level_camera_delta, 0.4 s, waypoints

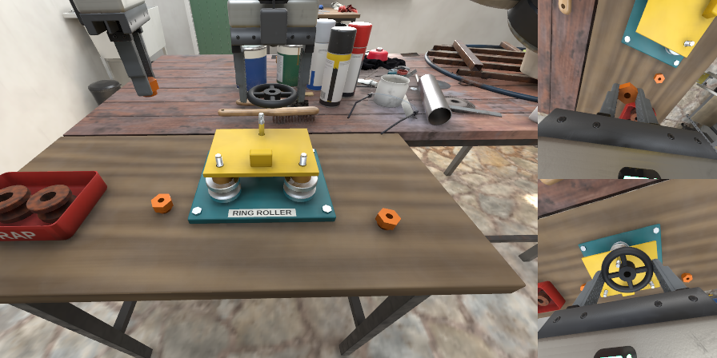R 6 143 359, 0 100 0, 100 0 2, 83. L -193 125 355, 0 100 0, 19 0 -98, 29. Base. Head 0 43. Camera 1100, 0 68 73, 100 0 0

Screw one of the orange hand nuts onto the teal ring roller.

R482501500500500500490 L500499500500501500471 B500500500
